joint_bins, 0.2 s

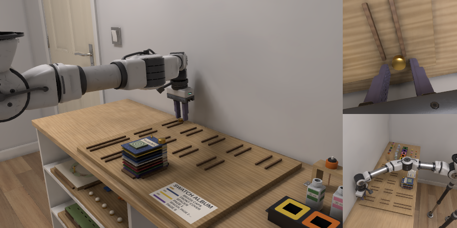R joints 5 88 -95 47 -91 82 -137, 907 215 39, 7 0 -100, 0 100 0, 33. Torso joints 645. Base. Camera 127 -674 448, 60 73 -32, 77 -64 -2

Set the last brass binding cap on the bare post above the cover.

128 127 128 127 128 127 127 0 128 128 128 128
